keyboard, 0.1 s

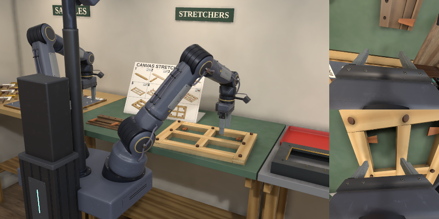R 278 502 1354, 0 100 0, -43 0 -90, 93. L -397 470 1648, 0 100 0, -43 0 -90, 88. Base. Camera 560, 1 30 95, 100 -2 0

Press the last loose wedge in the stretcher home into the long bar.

R> a26 s7
